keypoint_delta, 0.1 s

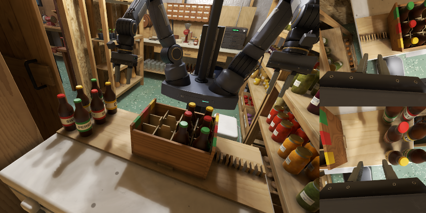R -157 281 659, -9 96 -25, -93 1 37, 48. L 392 205 446, -21 94 -27, -80 0 60, 23. Base. Camera 500, 3 53 85, 100 -5 0

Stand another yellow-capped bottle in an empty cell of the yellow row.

R452501525499500499499499499 L500500500 B500500500
